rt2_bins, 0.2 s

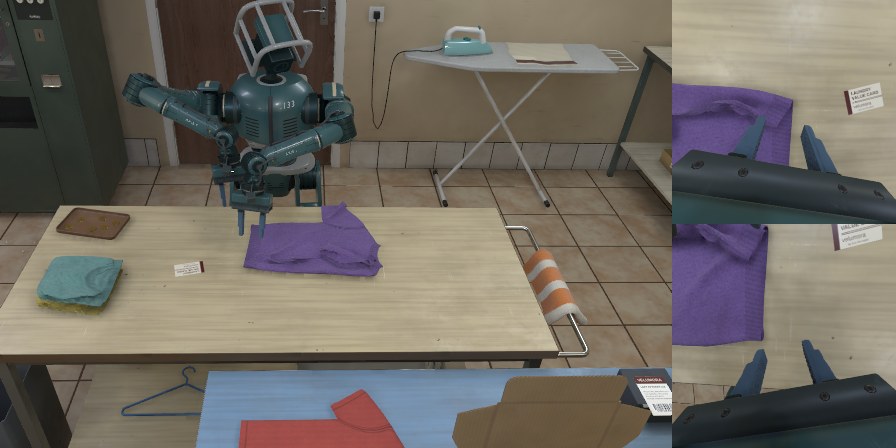R 407 -110 963, 20 5 -98, 25 -97 0, 50. L 569 -44 962, 30 -6 -95, -22 -98 -1, 50. Base. Camera 2001 113 2050, -80 5 -59, 4 100 3

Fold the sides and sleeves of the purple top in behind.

0 136 121 137 128 128 155 140 126 146 137 129 131 107 140 128 128 128
